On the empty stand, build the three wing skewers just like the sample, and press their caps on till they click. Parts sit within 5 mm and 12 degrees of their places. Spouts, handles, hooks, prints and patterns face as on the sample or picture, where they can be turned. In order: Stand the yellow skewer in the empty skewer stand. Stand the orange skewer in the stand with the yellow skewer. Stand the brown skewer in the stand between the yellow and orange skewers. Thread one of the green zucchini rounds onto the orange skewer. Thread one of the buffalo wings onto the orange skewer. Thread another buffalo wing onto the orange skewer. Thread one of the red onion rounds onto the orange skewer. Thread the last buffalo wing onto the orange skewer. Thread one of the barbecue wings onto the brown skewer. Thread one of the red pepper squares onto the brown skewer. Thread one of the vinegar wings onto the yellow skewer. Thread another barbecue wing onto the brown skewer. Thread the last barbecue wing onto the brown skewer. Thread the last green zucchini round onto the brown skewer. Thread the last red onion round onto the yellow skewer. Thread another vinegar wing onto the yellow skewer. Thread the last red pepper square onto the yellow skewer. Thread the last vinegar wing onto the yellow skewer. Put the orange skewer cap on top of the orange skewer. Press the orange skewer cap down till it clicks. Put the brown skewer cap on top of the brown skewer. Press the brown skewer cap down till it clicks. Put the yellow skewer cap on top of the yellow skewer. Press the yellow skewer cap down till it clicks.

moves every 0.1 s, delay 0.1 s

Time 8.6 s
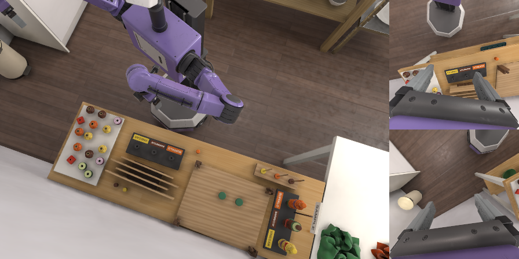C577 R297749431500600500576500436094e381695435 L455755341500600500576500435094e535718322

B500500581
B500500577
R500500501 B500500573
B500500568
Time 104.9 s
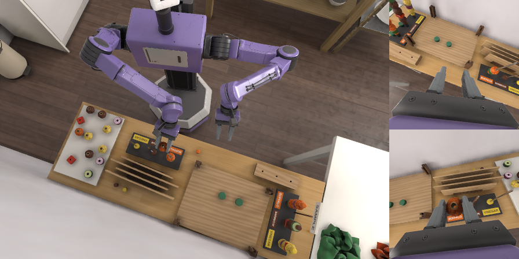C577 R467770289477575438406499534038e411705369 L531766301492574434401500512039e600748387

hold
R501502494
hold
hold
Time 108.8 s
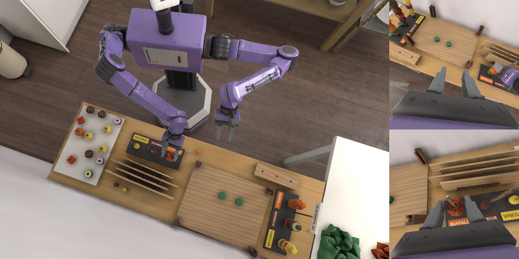C577 R470795284478574437406500533049e420717360 L531766301492574434401500512039e600748387

R502434510e486475518
R497433509e483476518
R482443502500501500500
R464459494
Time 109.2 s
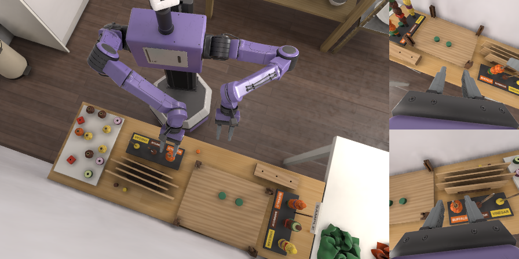C577 R470775287478574437406500533049e416709365 L531766301492574434401500512039e600748387

R449484486500502500500
R440505480500503500500e460502499
R437520478500503500500e460508495
R435526478500503500500e460512494
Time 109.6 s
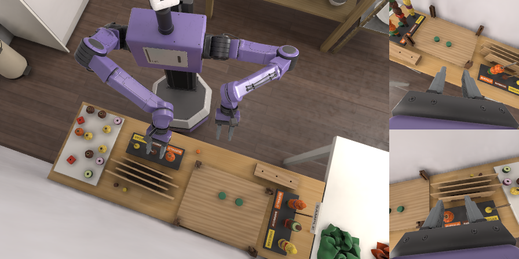C577 R455770283477574437406500535049e406706368 L531766301492574434401500512039e600748387

R435527481500503500500e461512497
R435528484500503500500e461512499
R434528489500503500500e461512502
R433528492500503500500e461512504
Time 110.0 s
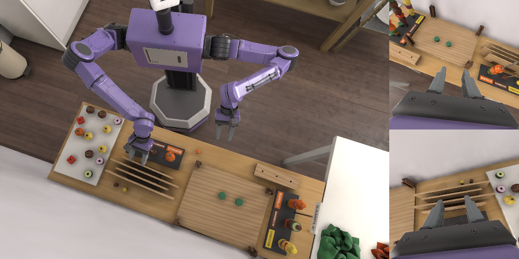C577 R435778277475574438407500538049e393709366 L531766301492574434401500512039e600748387

R433528497500503500500e460512507
R433528500500503500500e460512510
R433528505500503500500e460512513
R433528508500503500500e460513515
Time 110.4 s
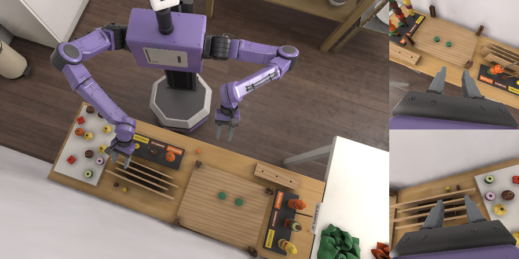C577 R413787275473574439409500541049e380713368 L531766301492574434401500512039e600748387

R434528510500503500500e460514518
R435529511e462516518
R439534511500503500500e466519515
R445539509e471521511
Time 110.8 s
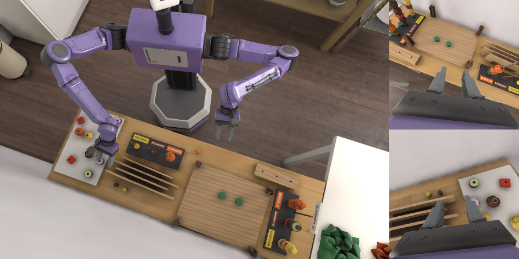C577 R392796278471574439410501543049e368718373 L531766301492574434401500512039e600748387

R459541507e480522504
R473538504e488520498
R487526502
hold
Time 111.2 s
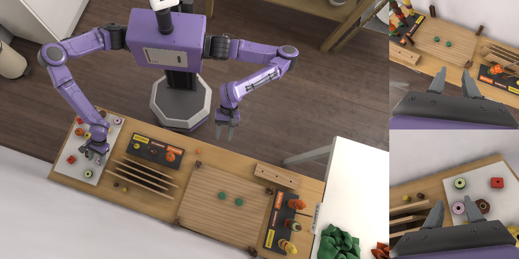C577 R379809280470574440411500545049e360724376 L531766301492574434401500512039e600748387

hold
hold
hold
hold
R499509500
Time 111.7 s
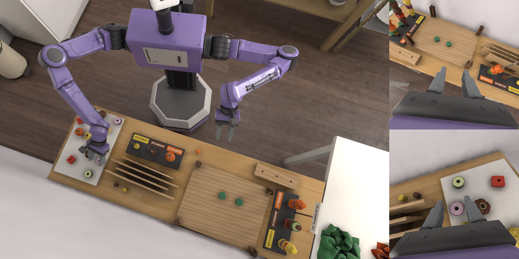C577 R378811280470574440411500545049e359726375 L531766301492574434401500512039e600748387

R499518500500500500497
R499526500
R500526500500500500497
R500519500
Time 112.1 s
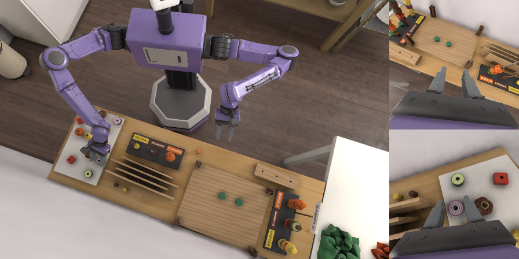C577 R378816280470574440411500545043e360727373 L531766301492574434401500512039e600748387

R500510500500500500497
hold
R500500501500500500497
hold
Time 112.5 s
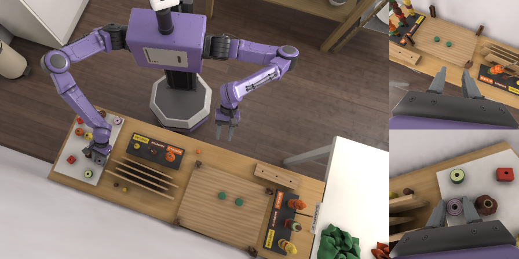C577 R378820280470574440411500545038e360729371 L531766301492574434401500512039e600748387

hold
hold
R502487500e498495505
R505472500e498489509
R515456500500499500500
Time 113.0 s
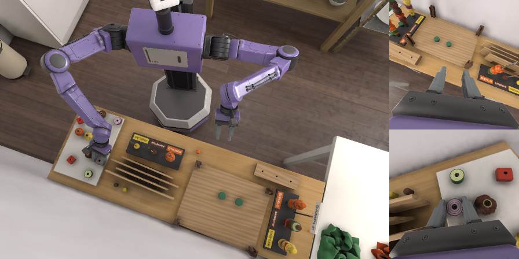C577 R378818280470574440411500545038e360729372 L531766301492574434401500512039e600748387

R527448501500498500500
R538445501
R545445501500497500500e518472505
R547445501e520474503
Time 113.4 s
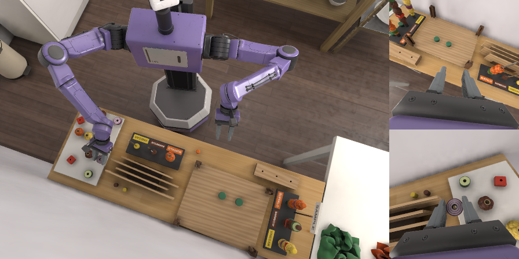C577 R387802280471574439410500543038e362722375 L531766301492574434401500512039e600748387

R549446502500497500500e521476503
R551448502500497500500e524476501
R554452502501496500500e527477499
R558457502501496500500e531479496
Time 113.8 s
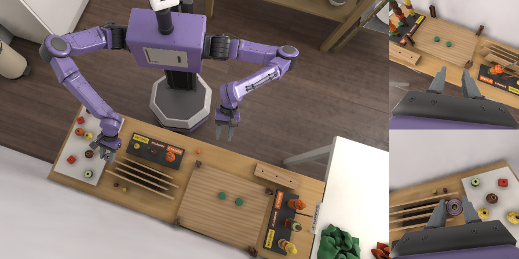C577 R402785281473574439409500540038e368714376 L531766301492574434401500512039e600748387

R561463502500496500500e535481494
R565469502500496500500e538485491
R567475502500496500500e541488490
R570481502500496500500e544491488
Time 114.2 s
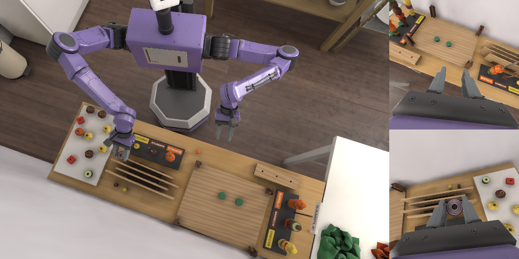C577 R422773282476574438407500537038e379707375 L531766301492574434401500512039e600748387

R571487502500496500500e547494487
R572494503e550497486
R572500503e553501486
R571505503e555506486
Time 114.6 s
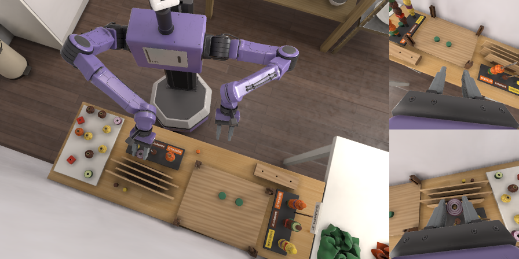C577 R444769282478574437406500533038e394705371 L531766301492574434401500512039e600748387

R568508503e554510487
R557509503
R544507502
R526504502
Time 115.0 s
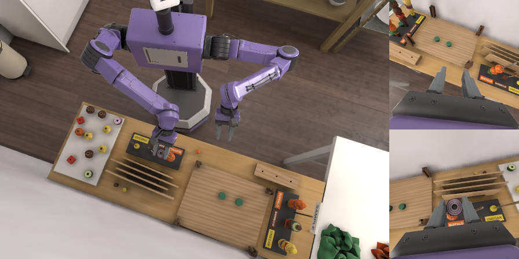C577 R465772283478574437406499533038e411707367 L531766301492574434401500512039e600748387

hold
R503500500
hold
hold
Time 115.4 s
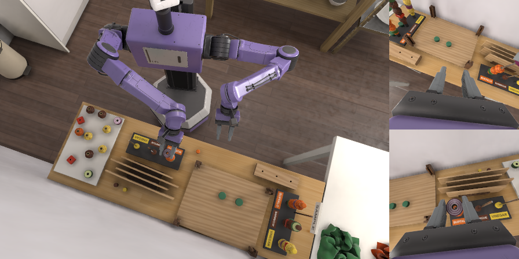C577 R470772284478574437406500533038e416709366 L531766301492574434401500512039e600748387

R500500500
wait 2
R500504500
R500509500
R500514500
